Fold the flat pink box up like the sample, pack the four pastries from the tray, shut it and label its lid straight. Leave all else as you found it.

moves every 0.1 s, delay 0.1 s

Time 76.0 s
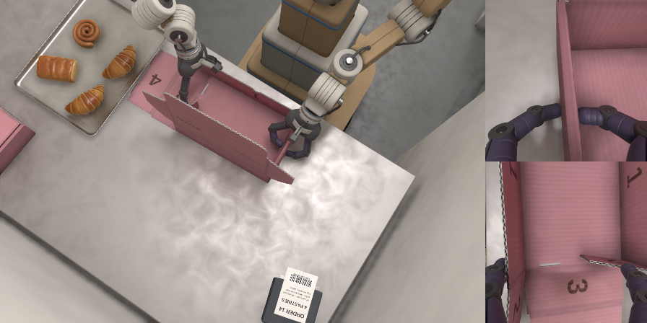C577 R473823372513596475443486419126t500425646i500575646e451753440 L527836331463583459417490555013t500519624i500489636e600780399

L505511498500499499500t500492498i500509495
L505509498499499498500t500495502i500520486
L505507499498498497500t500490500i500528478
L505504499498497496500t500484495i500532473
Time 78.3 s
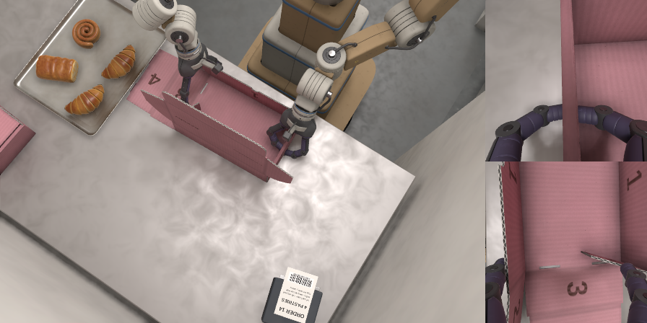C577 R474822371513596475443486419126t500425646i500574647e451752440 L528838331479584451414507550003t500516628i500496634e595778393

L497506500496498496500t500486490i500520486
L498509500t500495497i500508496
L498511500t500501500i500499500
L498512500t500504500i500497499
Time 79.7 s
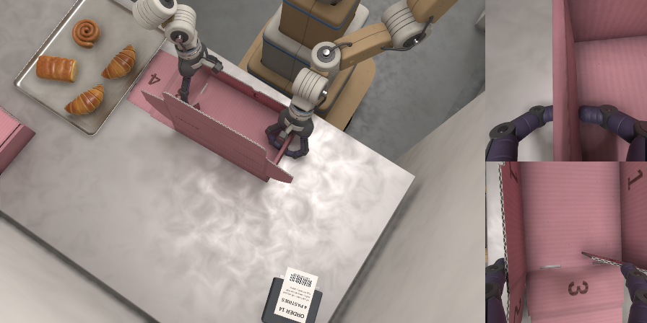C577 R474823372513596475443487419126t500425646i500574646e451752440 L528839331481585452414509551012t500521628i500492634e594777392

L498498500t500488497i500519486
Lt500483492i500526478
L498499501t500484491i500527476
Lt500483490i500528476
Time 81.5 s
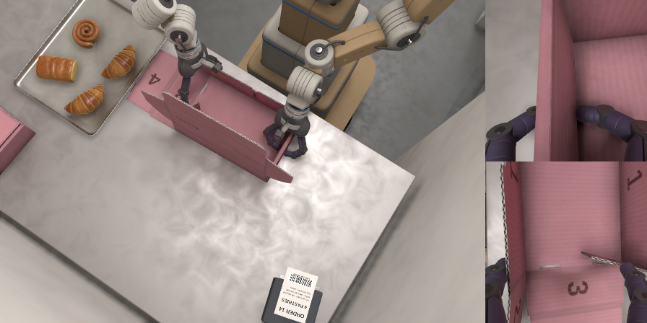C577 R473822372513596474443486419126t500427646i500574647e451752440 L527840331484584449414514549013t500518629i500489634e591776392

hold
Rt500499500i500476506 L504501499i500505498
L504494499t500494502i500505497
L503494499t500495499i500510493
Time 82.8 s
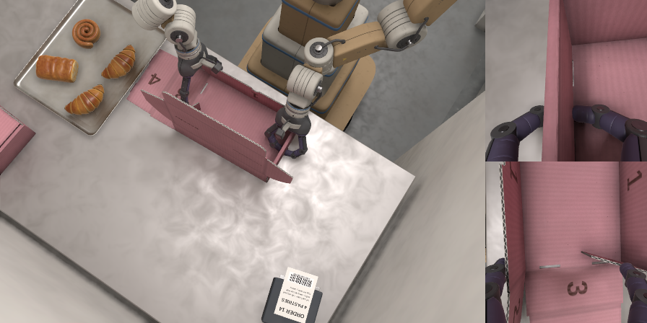C577 R474822371513596474443486419126t500426646i500574647e451753440 L527839331484583447413514548004t500513629i500493632e592777392

L501500500503501507500
Ri500478506 L501502500502501506500
L501506501t500488492i500523484
L501508501t500496497i500509495
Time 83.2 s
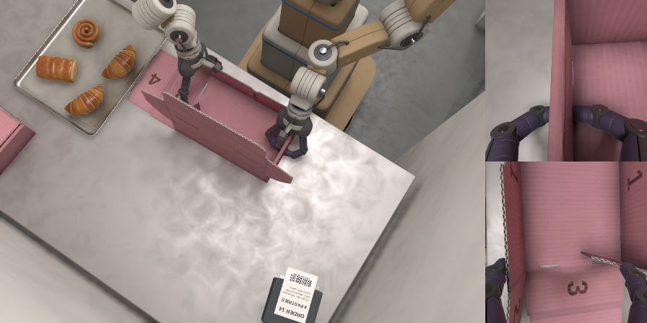C577 R474823372513596475443486419126t500426646i500574646e451753440 L527839331481584449412508547003t500512629i500492633e593777393

L502510500t500502500i500501500
L502512500t500504501i500498500
L503512500t500504501
L504512499
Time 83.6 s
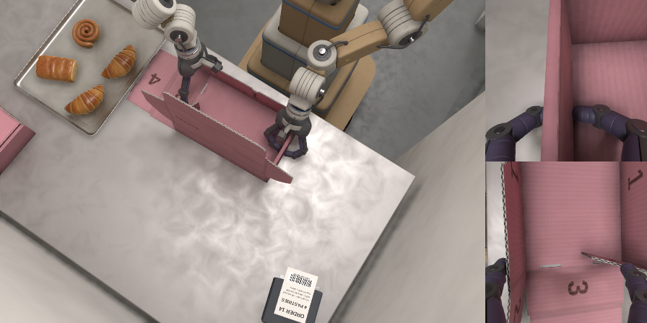C577 R473823372513596475443487419126t500426646i500574646e451752440 L526840331481585450412508548011t500515630i500487634e592777393

Lt500501500i500503499
hold
Li500504499
Li500505498
hold
L505509499t500498500i500508495
L505503499t500495498i500512493e511504501
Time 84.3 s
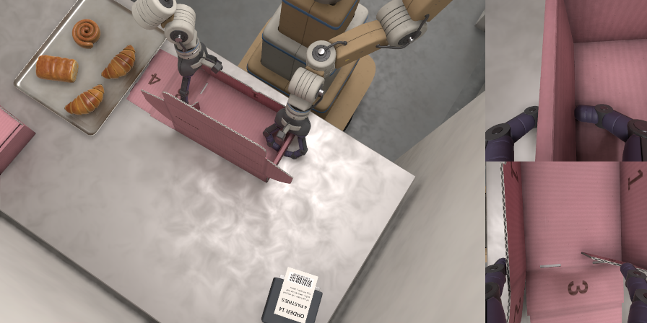C577 R474823372513596475443487419126t500426646i500574646e451752440 L526840331481585451412508548013t500516630i500487633e592777393

L505497499t500492496i500517489
L502494499499502505500t500491495i500518488
L499493500501502507500
L498494501t500494497i500516489
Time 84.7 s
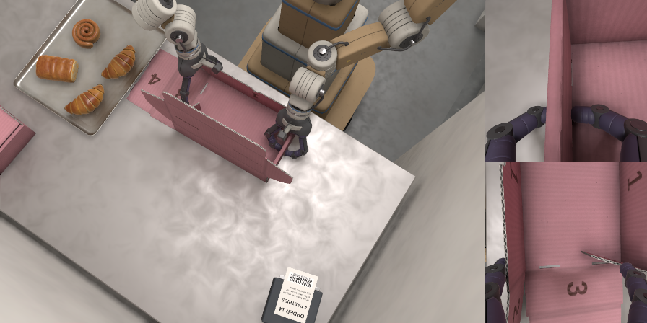C577 R474822371513596474443486419126t500426646i500574647e451753440 L527839331480585451412507547004t500512628i500491632e594778393

Li500517489
Rt500499500
Lt500495497i500518487
hold
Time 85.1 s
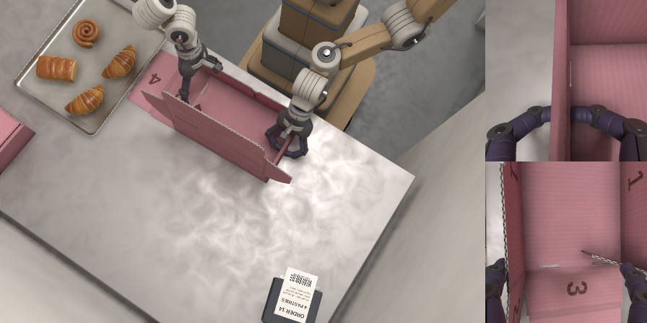C577 R474822371513596475443486419126t500425646i500574647e451753440 L526838331478585452412504548004t500510628i500490633e594778393

Rt500501500
Lt500496498i500517488
L499500501t500497498i500515489
L499503500t500498499i500515490
L499504501499502502500i500514491
L499505501
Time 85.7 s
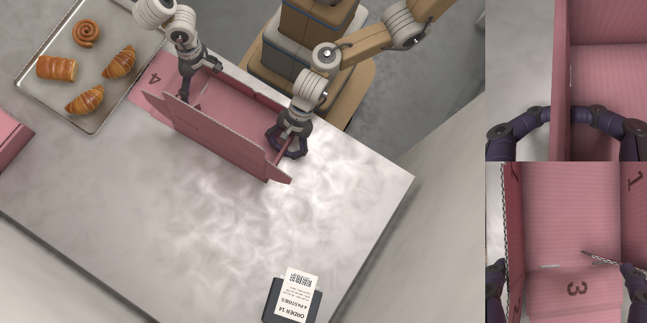C577 R474822371513596475443486419126t500426646i500574647e451753440 L526839330477585452412504548004t500510628i500490633e594778394

L499507501t500499499i500513491
L500508501t500499500
Ri500478507 L500509501t500498499i500513492
hold
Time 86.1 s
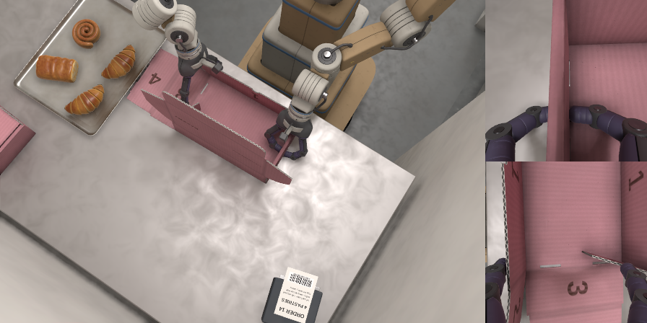C577 R474822372513596475443487419126t500426646i500574647e451752440 L526839331477585452413504549005t500510628i500489632e593778393

Lt500499499i500513493
hold
Ri500477506
L500510501
L500512501
L501513501
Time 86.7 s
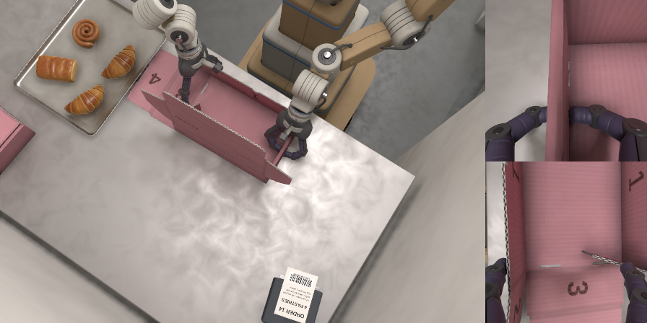C577 R474822372513596475443487419126t500426646i500574647e451752440 L526839331477585453413503549005t500510628i500488632e593777393

L501513501498501502500
hold
Ri500477505 L501513500
hold
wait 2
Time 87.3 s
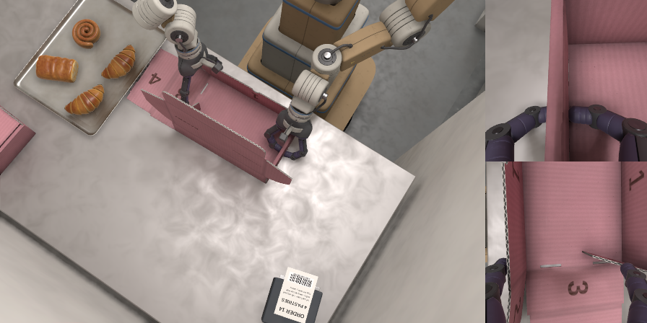C577 R474823372513596475443487419126t500426646i500574646e451752440 L526839331477585453413503549005t500510628i500488632e593777393

L501508500i500507497
L501502500t500500501i500501500
Ri500476506 L501498500t500502500i500498500
Ri500477506 L501495500497500501500t500504500i500496500
L501495500t500507501i500495499
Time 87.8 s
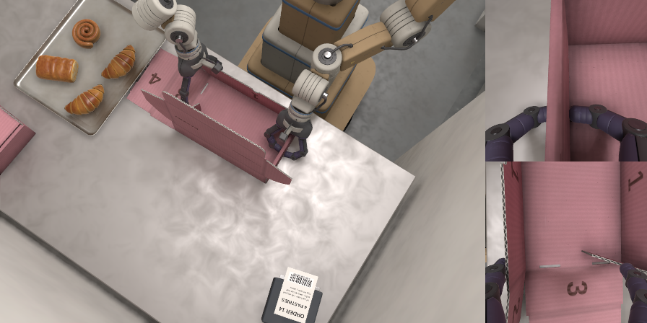C577 R474822371513596475443487419126t500426646i500573646e451753440 L525838331476585453413503549010t500512628i500485633e594778394

Ri500478506 Lt500507501i500496497
Lt500506501i500499498
L502499501t500504501
Lt500503501
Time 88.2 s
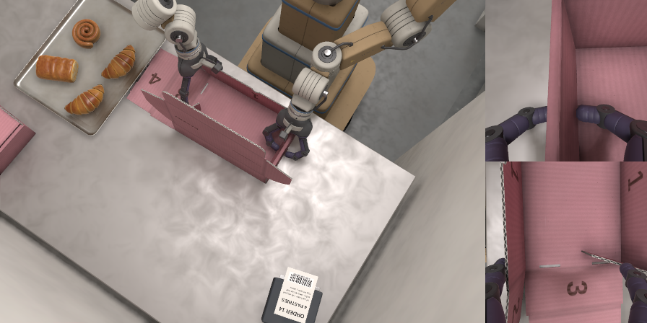C577 R474823371513596475443486419126t500426646i500573646e451753440 L525837331476584451413504549021t500520629i500482631e594778394

Li500501500
Ri500478507 Lt500500501
Lt500499500
Lt500498500
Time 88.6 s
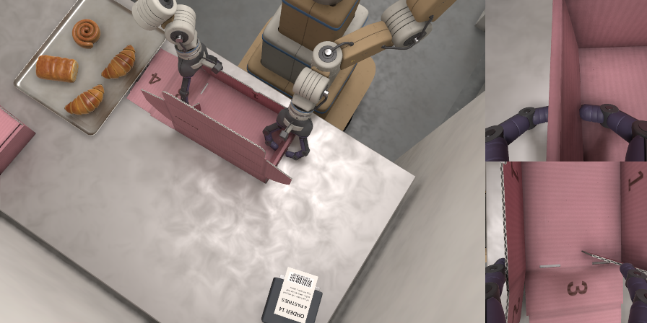C577 R474822371513596475443487419126t500426646i500574647e451753440 L526837331476584451413504549023t500522631i500483631e595778394

hold
L501500500t500498500
L502500500t500498500
Lt500498500
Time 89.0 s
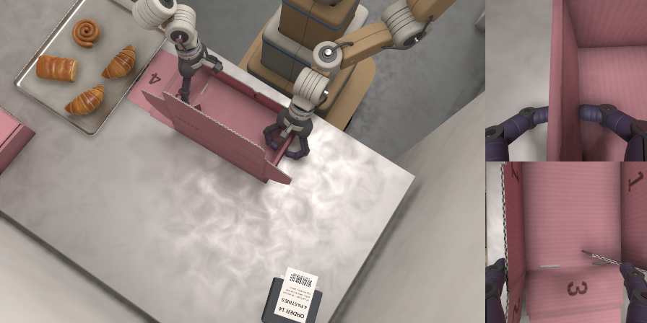C577 R474822371513596475443486419126t500426646i500574647e451753440 L526838331476584451413504549021t500520631i500483631e595778394

Lt500498499
Ri500478505 Lt500498499
Lt500498499
Ri500479505 L501501500t500499500i500505500
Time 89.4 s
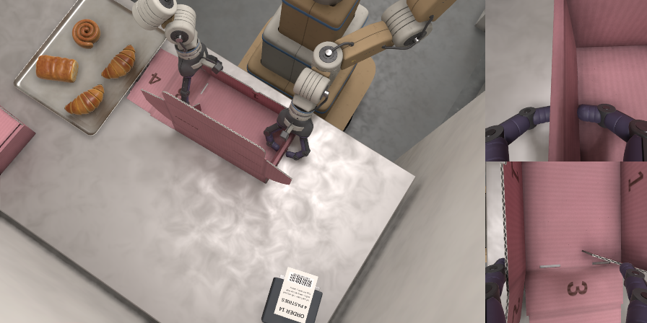C577 R474822371513596475443486419126t500426646i500574647e451753440 L526838331476584451413504549020t500519630i500483631e595778394

L501504500t500501500
L501504500501501500500t500501500i500505500
L501503500i500505500
Lt500497499i500503498
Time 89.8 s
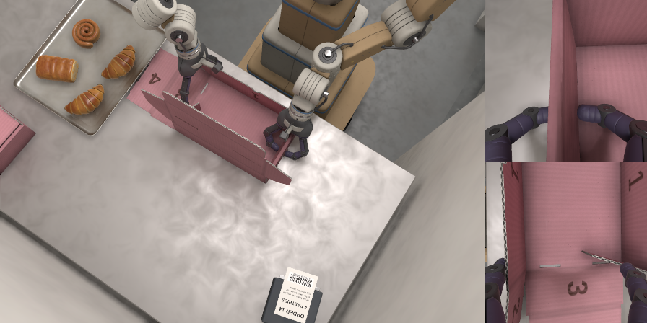C577 R474823372513596475443487419126t500426646i500574647e451753440 L526838331476584452413503550016t500520630i500487631e594778394

L501502499499500501500t500494498i500507496
Lt500491496i500511493
Ri500479506 Li500511493
L501503500t500494497i500513493
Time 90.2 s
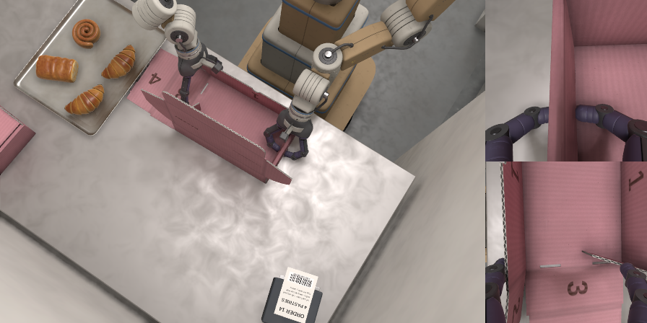C577 R474823372513596475443487419126t500426646i500574647e451753440 L526838330476584452413503549009t500514628i500489630e594778394

L501505500t500496499
L501507500i500513493
L501510501
L501513501t500497499i500512494
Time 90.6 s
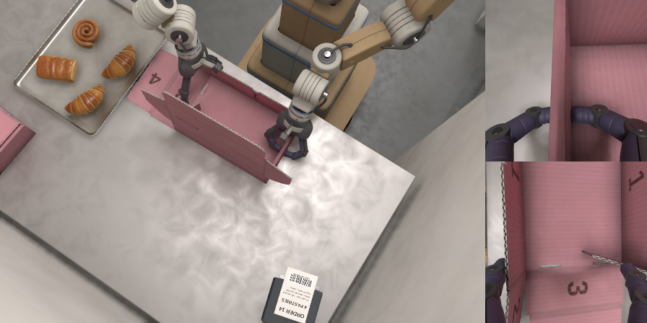C577 R474823372513596475443487419126t500426646i500574646e451752440 L526839330477584452413504549005t500511628i500489630e593778394

L501515500
L501516500
L501517500
hold
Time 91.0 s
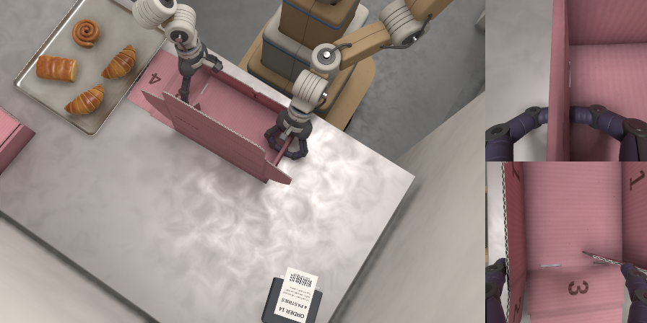C577 R474823372513596475443487419126t500426646i500575646e451752440 L526839330477585452413504549005t500510627i500488630e593777394

Ri500477506
Lt500499499
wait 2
Lt500501500i500511495
Li500509497
Lt500502501i500508497
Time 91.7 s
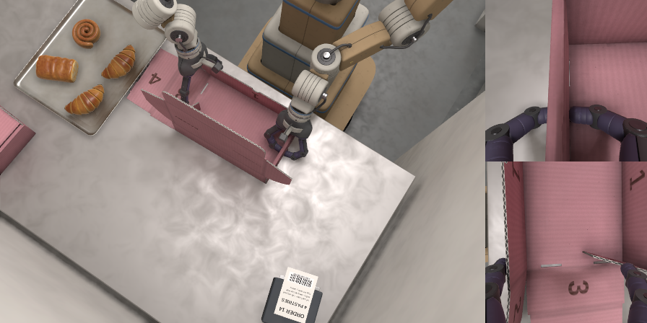C577 R474823372513596475443487419126t500426646i500575646e451752440 L526839331477585453413504549006t500511627i500488630e593777393

Lt500502501i500507498
Ri500477506 Li500507498
Li500506498
Lt500501501
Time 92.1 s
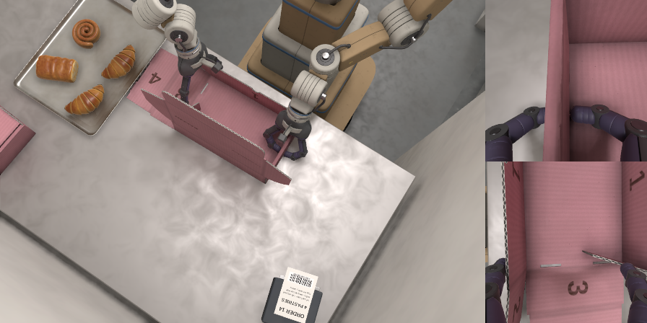C577 R474823372513596475443487419126t500426646i500574646e451752440 L525839330478586453413504549009t500513628i500487630e592777393

hold
hold
Lt500501500
Ri500477506 Li500507499
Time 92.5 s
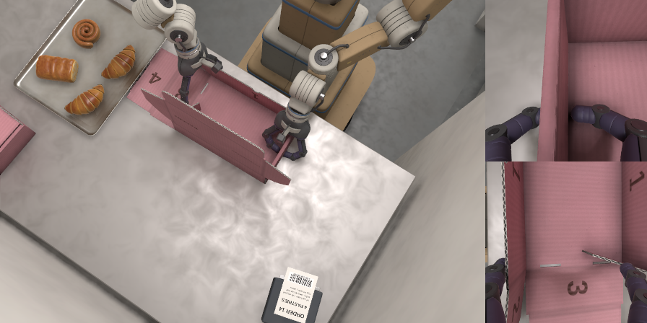C577 R474822372513596475443487419126t500426646i500574647e451752440 L525840330478585453413505548011t500514629i500486630e591777393

hold
hold
hold
Ri500478506
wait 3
Rt500500501
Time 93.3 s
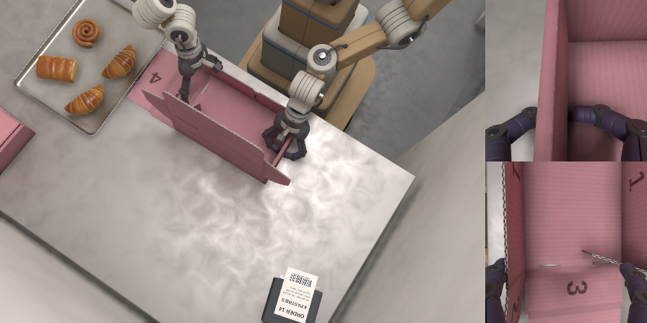C577 R474822372513596475443487419126t500425646i500573647e451752440 L525840330479585453412505548012t500514629i500485631e591777393

hold
L505511500i500507498
Ri500479506 L505505500t500501500i500505498
L505498500t500502501i500501499
L504493500498502503500t500503501i500498499e513505502
Rt500503501i500480506 L503491500e511504500
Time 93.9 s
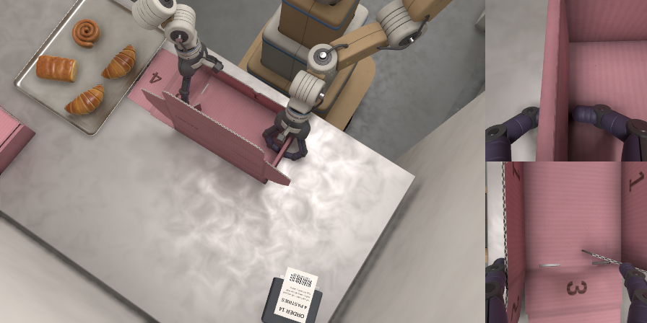C577 R474822372514596475443487419126t500424646i500573647e451753440 L526839330479585452413505548014t500515629i500485631e593777393

L502493501498501503500i500497500
Li500499500
Rt500502500i500481506
hold
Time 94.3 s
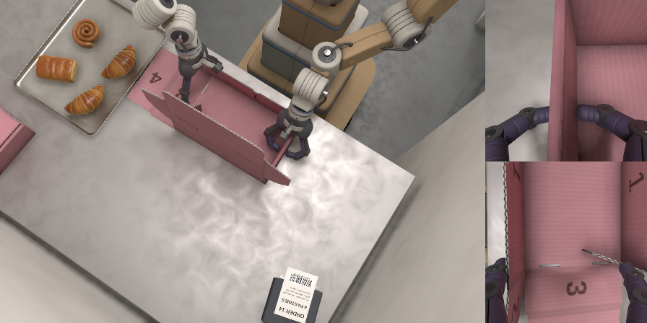C577 R474822372513596475443486419126t500426646i500573647e451753440 L526837330477584451413505549019t500518630i500483631e595778393

Ri500481505 L501499500
hold
Rt500499500 Li500505500
Ri500482505 L500502499500502501500
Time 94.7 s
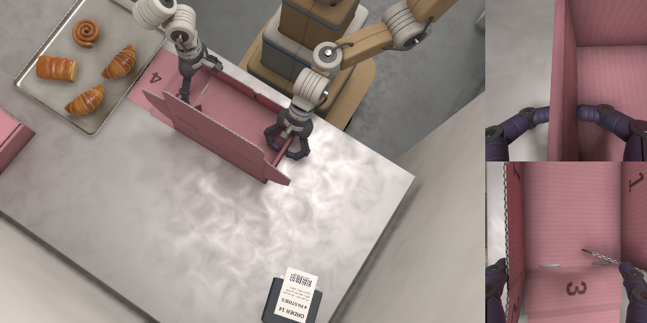C577 R474822372513596474443486419126t500426646i500573647e451753440 L526837330476584451413504549018t500518630i500484631e595778393

L500504498501502501500i500505500
L500504498i500505500
Ri500483505 Lt500498499i500503498
L501502499500501501500t500495498i500507496
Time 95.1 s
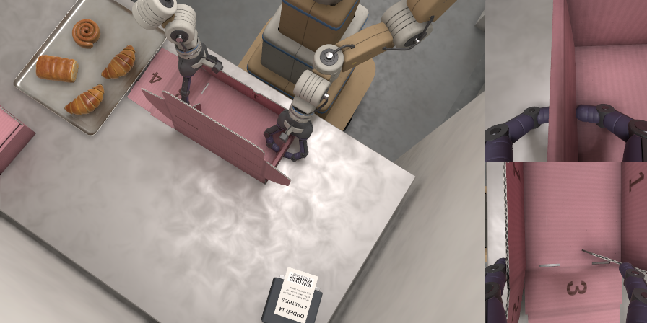C577 R474822372513596475443486419126t500426646i500573647e451753440 L526838330475584452414503550013t500518630i500488631e595778393

Ri500483504 L501503499t500492496i500511493
L501506500t500493497
L501508500t500494498i500512494
L501508500
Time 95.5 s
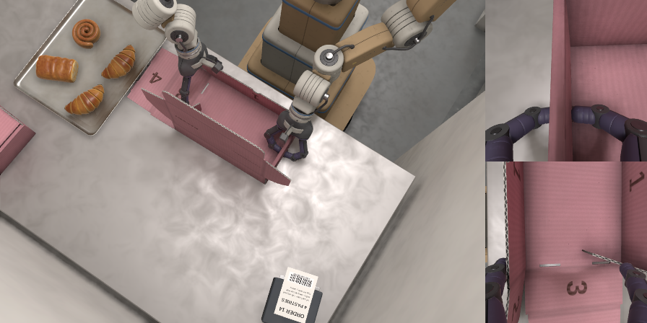C577 R474823372513596475443487419126t500426646i500574646e451753440 L526839330475584452414503550006t500511628i500489629e594778393

Ri500483505
hold
Lt500498498
R502505503
R503502504506499497500
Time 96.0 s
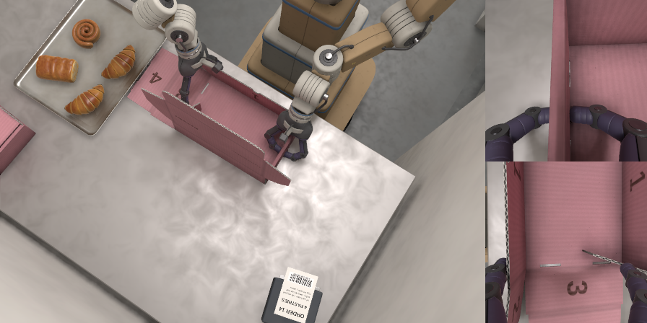C577 R474823372513596475443487419126t500426646i500574646e451753440 L526839330476584452414503550005t500510627i500489629e594778393

R503499505507499496500e501489488
R504499505i500483506e499489490
R503501504504500497500i500485505
R503500502i500503500
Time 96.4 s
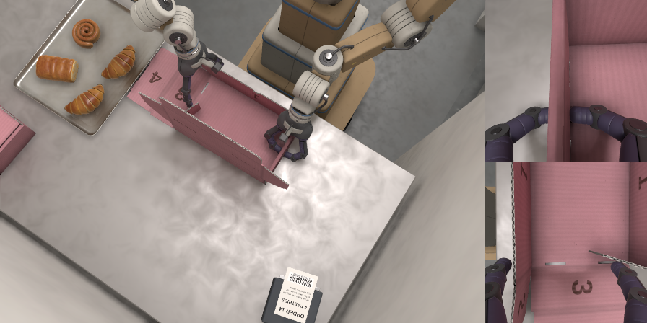C577 R475823373517597480443493418117t500426646i500559651e450750437 L526839330475584452414503550005t500510627i500489629e594778393

Ri500512496
R501499500501500500500i500514495
R501499500
hold
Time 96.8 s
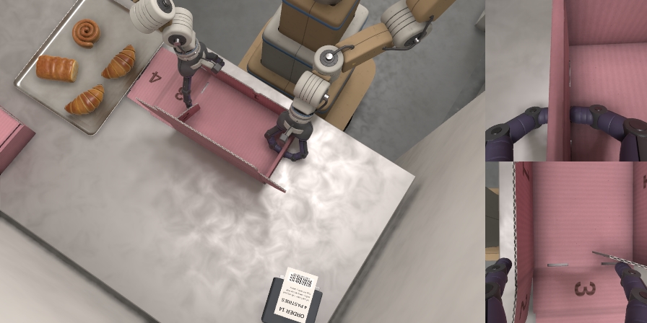C577 R475822374517597482443495418126t500426646i500571648e451749437 L526839330475584452414503550005t500510627i500489629e594778393

hold
R498497503496500503500e491500510
R495495504491500506500i500501500
R495493504489500507500e484504524
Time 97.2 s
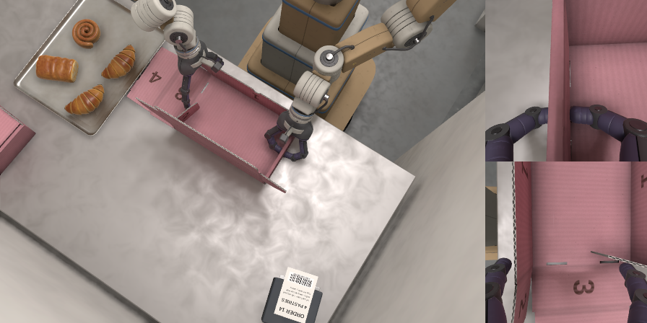C577 R474822374513596476443487419126t500426646i500573647e448750441 L526839330475584452414503551005t500511627i500489629e594778393

R496493502489500507500
R498495501493500504500
hold
R501499500
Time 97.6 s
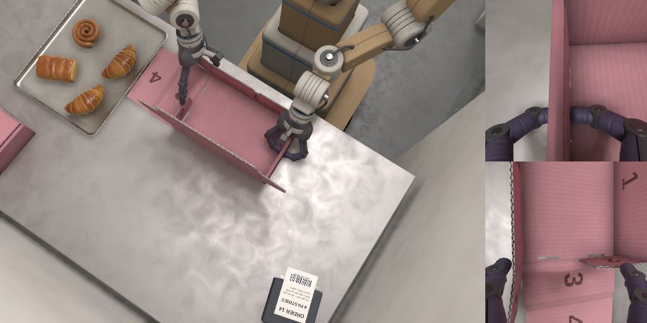C577 R472820374507594466445475421126t500426646i500574647e444751446 L526839330475584452414503550005t500511627i500489629e594778393

hold
hold
hold
R498492498509499494500
R496486496517499489500e504469462
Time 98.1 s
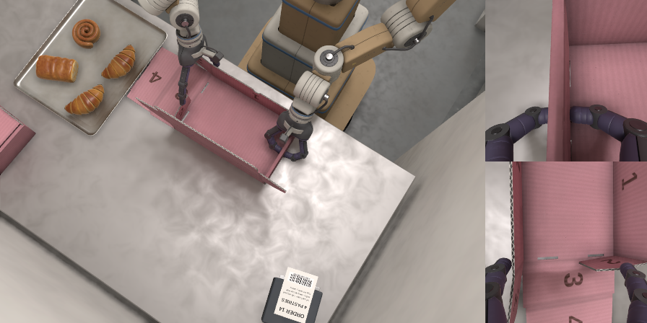C577 R472820375508594467445477420126t500426646i500574647e445750444 L526839330475584452414503550005t500511627i500489629e594778393

R495488493518500489500e507464458
R495495493513500493500e511472466 L501507500499501501500
R497500496508500496500e510483478
R499502499e505492490 L500507501
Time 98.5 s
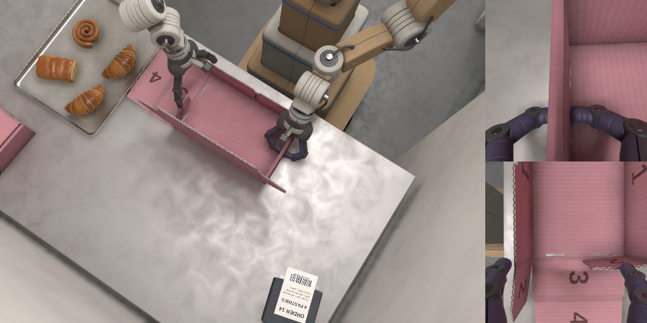C577 R470817372522597488444503418126t500426646i500574647e448738430 L526839330475584452414503551005t500511627i500489629e594778393

R501506503500500500500e499501501
R504508506498500501500e496506506
R505511508497500502500e494509512
R504513508497500502500
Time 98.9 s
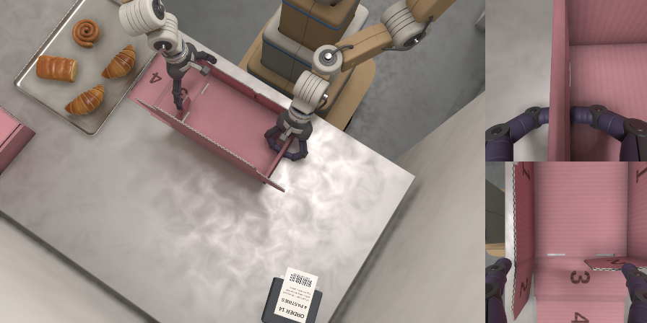C577 R470819373521597487443501418126t500426646i500578645e446739433 L526839330476584452414504550005t500511627i500489629e594778393

R503514507496500503500i500495502
R502514504495500503500i500493503
R502511503498500502500i500491504
R501507502501500500500i500489504
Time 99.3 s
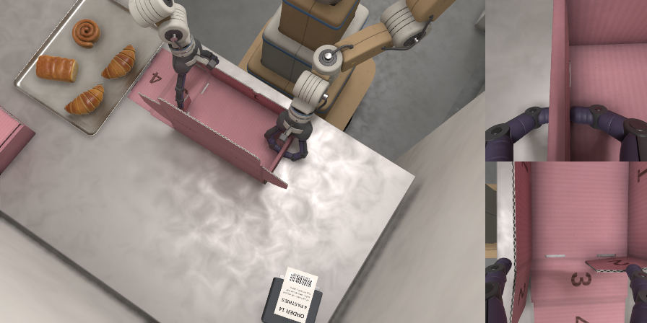C577 R471823375514596477444489418126t500426646i500580644e444743439 L526839330476584452414504550005t500511627i500489629e594778393

Ri500488505
Ri500487505
Ri500488505
Ri500487505 Lt500498499i500509496
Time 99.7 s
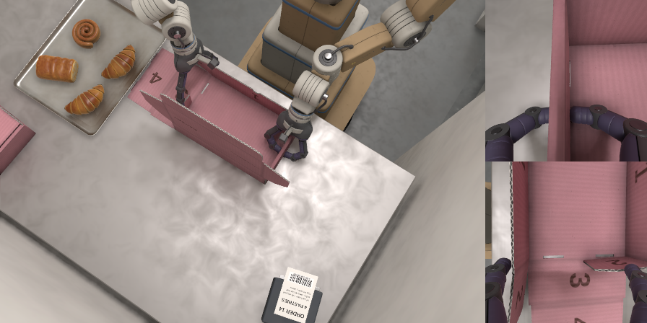C577 R471823375514596476444488418126t500426646i500578645e444744440 L526839330476584452414504550005t500511627i500489629e594778393

Ri500487505 L501503500t500499500i500503499
Ri500487505 L501500500t500501500i500499500
Ri500487505 L500497500t500503500i500498500
Ri500487505 L501496499
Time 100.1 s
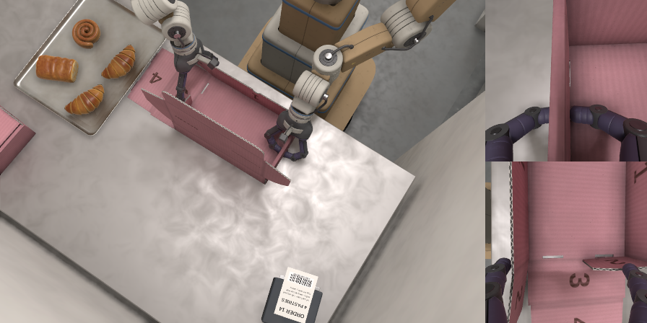C577 R471823375514596476444488418126t500426646i500576646e443744440 L526838330476584452414504551008t500512628i500487630e594778393

Ri500487505 L501496500
hold
Li500499500
Ri500487505
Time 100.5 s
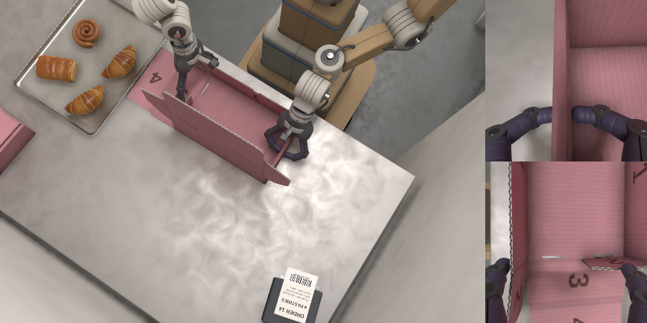C577 R471822374514596476444487418126t500426646i500575646e443744440 L526838330474584452414503551011t500514628i500486630e595778394

hold
Lt500501501
Ri500486504 Lt500507502i500494501
L500497502504502502500t500515503i500486501
L499495503507504503500
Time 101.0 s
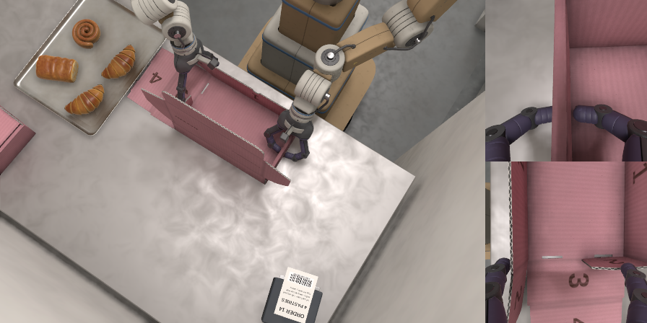C577 R471822374514596476444487418126t500426646i500575646e443744440 L526837330473585454415501552023t500521630i500481631e595778394

Ri500486504 L497493503506503502500
L495491502504501499500
L495489501504500497500
Ri500485505 L497489502504499496500t500500499
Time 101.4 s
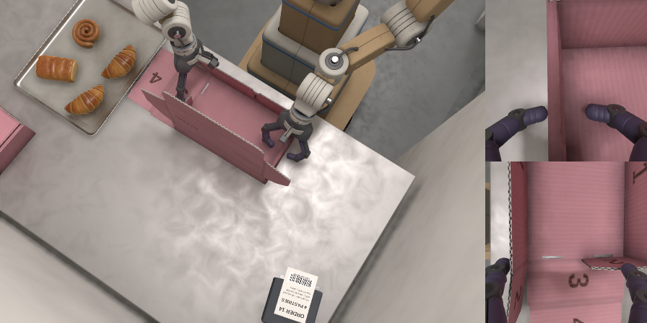C577 R471822374514596476444487418126t500426646i500575646e443744440 L524834331472588461416497554040t500529631i500472631e593778393

L498489502504496497500
L498491503504494498500
L499493502503495499500
L500495502503497499500
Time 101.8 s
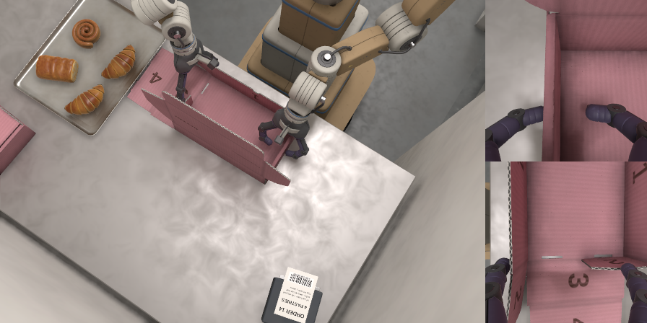C577 R471822374514596476444487418126t500426646i500575646e443744440 L523831332478591465413497549040t500529630i500472631e590776390

hold
Ri500484506
hold
hold
L502504499497504501500t500494500i500505499
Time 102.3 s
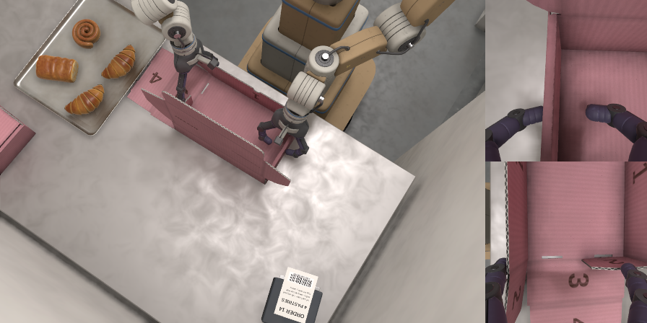C577 R471822374514596476444487418126t500426646i500575647e443744440 L523830332478591466412497547040t500529630i500472631e590776389

L503509498494507502500
R501506504i500484505 L504509498494506503500i500505500
L504508499496503504500t500498500i500505500
Ri500483505 L505508500497501504500i500505500
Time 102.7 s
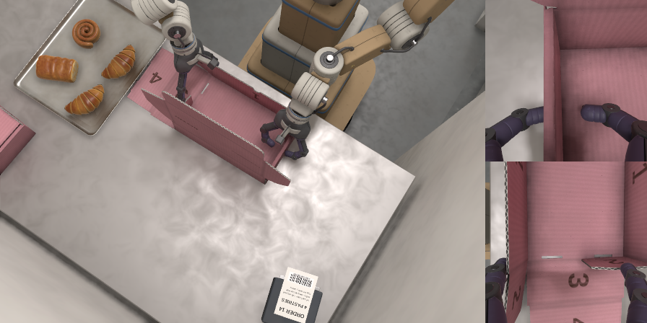C577 R471822374514596475444487418126t500426646i500575647e443744440 L524834331473588462416498554030t500523630i500477630e593778393

L505507500496500503500t500498500i500505500
L504506499495499501500t500497500i500505500
L503504498494498500500t500497500i500505500
L503504498495497498500t500496500i500505500
